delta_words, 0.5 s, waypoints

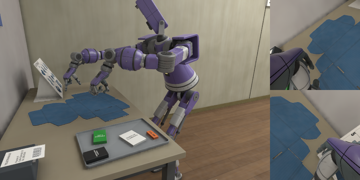R -462 347 1273, 15 98 15, -68 21 -70, 72, tips 15 -12 123, 15 105 124, 6 43 74, -10 40 66. L -195 312 954, 16 98 8, 87 -18 45, 17, tips 16 -23 107, 18 -67 105, 6 -43 72, -10 -41 63. Base. Camera 1230, 0 29 96, 100 1 0

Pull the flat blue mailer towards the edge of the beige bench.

R right 0 close 1t500500500i501500500m500501499r500500500 L left 3 down 36 near 43 tipaway 1 cw 1 tipright 1 open 9t500505499i499492502m500500502r500500502 B500500500
